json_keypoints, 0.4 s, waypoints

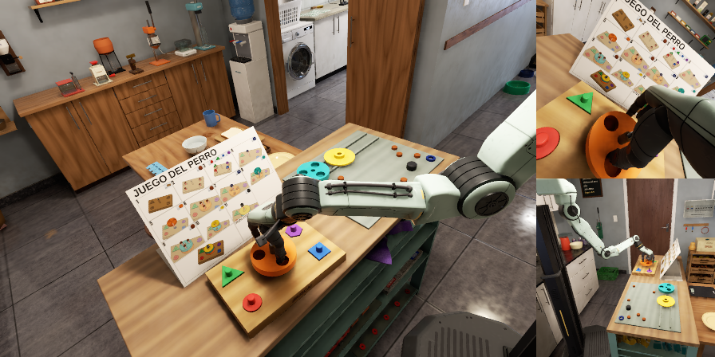R 684 233 983, 1 2 -100, 89 -45 0, 49, tips 19 10 149, 19 103 150, 8 54 76, -14 52 67. Base. Camera 388 665 1590, 42 -69 -59, -89 -43 -13
{"arm": {"points": [683.8, 231.3, 1103.3, 653.6, 249.1, 983.4, 715.2, 217.8, 983.2], "thumb": [18.6, 10.1, 148.6], "index": [19.3, 102.8, 149.9], "middle": [7.8, 53.7, 75.6], "ring": [-13.5, 51.9, 66.9]}, "base": [0.0, 0.0, 0.000]}

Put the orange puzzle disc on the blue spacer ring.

{"arm": {"points": [683.2, 231.1, 1085.1, 659.6, 245.9, 965.2, 708.5, 221.0, 965.1], "thumb": [18.6, 15.2, 148.6], "index": [19.3, 97.9, 149.9], "middle": [7.8, 53.5, 75.7], "ring": [-13.6, 51.9, 66.9]}, "base": [-0.2, 0.0, 0.000]}
